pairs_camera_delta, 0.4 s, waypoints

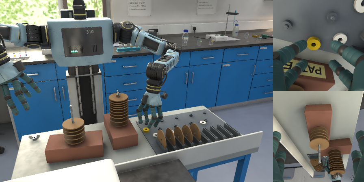R -362 29 723, 38 83 41, -14 -39 91, 112, tips 19 -66 131, 19 66 131, -19 66 131, -19 -66 131. L 50 133 928, -13 97 21, 64 25 -73, 35, tips 18 26 131, 19 -25 131, -19 -26 131, -19 26 131. Base. Camera 534, 0 -92 -39

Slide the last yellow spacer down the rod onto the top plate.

R: position x=+0 y=+0 z=+0 rotation rx=-0.1 ry=+0.0 rz=+0.1 thumb thumb_x=+0 thumb_y=+0 thumb_z=+0 index index_x=+0 index_y=+0 index_z=+0 middle middle_x=+0 middle_y=+0 middle_z=+0 ring ring_x=+0 ring_y=+0 ring_z=+0 | L: position x=-10 y=-3 z=-9 rotation rx=-15.7 ry=-27.5 rz=+5.1 grip=+1 thumb thumb_x=+0 thumb_y=+0 thumb_z=+0 index index_x=+0 index_y=+0 index_z=+0 middle middle_x=+0 middle_y=+0 middle_z=-1 ring ring_x=+0 ring_y=+0 ring_z=+0 | base forward=+0 left=+0 turn_left=+0.0
